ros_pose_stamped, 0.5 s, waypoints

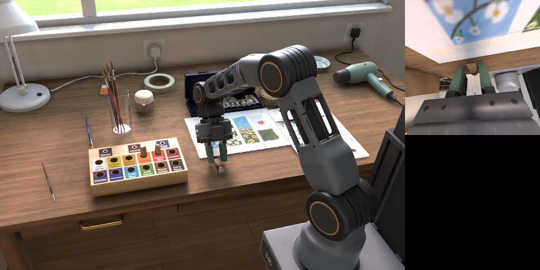R 225 -352 25, 0 58 -81, -100 1 1, 27. Base. Camera 525 496 794, -23 -76 -61, -96 27 3
pose: {position: {x: 0.2251, y: -0.3521, z: 0.0251}, orientation: {x: -0.669, y: 0.677, z: 0.218, w: 0.215}}
gripper: {position: 0.0265}
base: {forward: 0.0000, left: 0.0000, turn_left: 0.000}

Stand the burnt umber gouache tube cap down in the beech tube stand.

pose: {position: {x: 0.2250, y: -0.3585, z: 0.0249}, orientation: {x: -0.613, y: 0.621, z: 0.347, w: 0.344}}
